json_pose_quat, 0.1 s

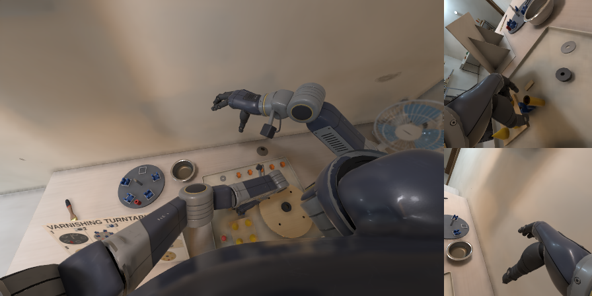R 432 -150 421, 32 27 -91, 70 58 42, 96, tips 15 -12 123, 21 106 124, 4 106 125, -13 107 122, -28 104 102. L 210 -151 63, -22 4 -97, -18 -98 0, 37, tips 15 -11 124, 15 -82 126, 7 -44 74, -10 -40 66, -21 -39 60. Base. Head -17 57. Camera 99 -24 786, 52 -16 -84, -30 -95 0
{"right": {"position": [0.432, -0.150, 0.421], "rotation": [0.091, 0.413, 0.885, 0.194], "gripper": 0.096, "thumb": [0.015, -0.012, 0.123], "index": [0.021, 0.106, 0.124], "middle": [0.004, 0.106, 0.125], "ring": [-0.013, 0.107, 0.122], "little": [-0.028, 0.104, 0.102]}, "left": {"position": [0.210, -0.151, 0.063], "rotation": [0.012, -0.990, 0.089, 0.112], "gripper": 0.037, "thumb": [0.015, -0.011, 0.124], "index": [0.015, -0.082, 0.126], "middle": [0.007, -0.044, 0.074], "ring": [-0.010, -0.040, 0.066], "little": [-0.021, -0.039, 0.060]}, "base": [0.000, 0.000, 0.000], "head": [-0.305, 0.996]}

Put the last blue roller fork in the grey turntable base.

{"left": {"position": [0.210, -0.152, 0.059], "gripper": 0.035, "thumb": [0.015, -0.013, 0.124], "index": [0.015, -0.080, 0.126]}}
